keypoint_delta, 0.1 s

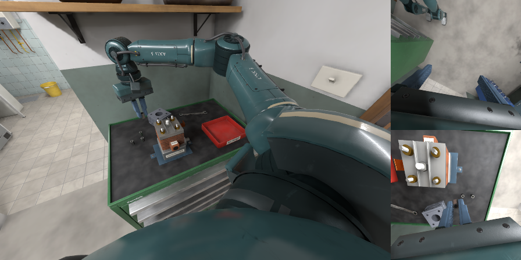R -206 286 418, 0 100 0, -73 0 -68, 14. L -521 189 -157, 0 100 0, -70 0 -72, 110. Base. Head -46 42. Camera 463, 0 67 75, 100 0 0

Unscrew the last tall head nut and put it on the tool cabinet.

R464543512500499490498499513 L500500500 B500500500 E500500
